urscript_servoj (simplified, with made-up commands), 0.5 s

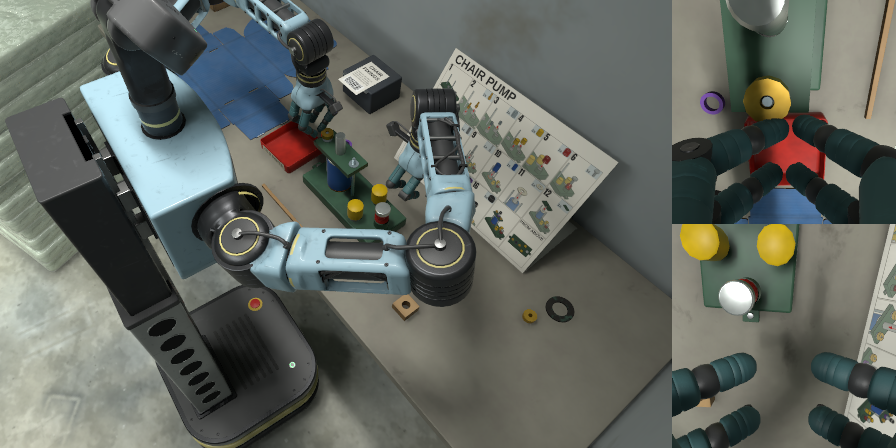R joints 104 49 -99 108 99 -88 49, 454 -179 160, 0 0 -100, 99 16 0, 29, tips 19 -22 109, 19 23 109, -19 23 109, -19 -22 109. L joints 103 37 -95 120 -80 88 -93, 372 85 161, 0 1 -100, -100 -8 0, 2, tips 19 13 129, 19 -5 125, -19 -8 128, -19 9 128. Torso joints 672. Base. Camera -37 -631 999, 30 46 -83, 84 -55 0
right: servoj([1.8198, 0.8513, -1.7349, 1.8800, 1.7359, -1.5438, 0.8486])
right: rq_move(189)
right: set_thumb([0.019, -0.022, 0.109])
right: set_index([0.019, 0.023, 0.109])
right: set_middle([-0.019, 0.023, 0.109])
right: set_ring([-0.019, -0.022, 0.109])
left: servoj([1.7977, 0.6477, -1.6527, 2.0974, -1.3943, 1.5376, -1.6190])
left: rq_move(251)
left: set_thumb([0.019, 0.013, 0.129])
left: set_index([0.019, -0.005, 0.125])
left: set_middle([-0.019, -0.008, 0.128])
left: set_ring([-0.019, 0.009, 0.128])
set_torso([0.672])
set_base([0.000, 0.000, 0.0000])

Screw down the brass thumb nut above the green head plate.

right: servoj([1.8139, 0.8731, -1.7374, 1.8736, 1.7339, -1.5377, 0.8204])
right: set_middle([-0.019, 0.023, 0.108])
right: set_ring([-0.019, -0.023, 0.109])
left: servoj([1.7915, 0.5610, -1.6496, 2.0287, -1.3862, 1.5493, -1.5920])
left: rq_move(186)
left: set_thumb([0.019, 0.018, 0.131])
left: set_index([0.019, -0.029, 0.133])
left: set_middle([-0.019, -0.018, 0.131])
left: set_ring([-0.019, 0.019, 0.131])
set_base([0.000, 0.002, 0.0045])
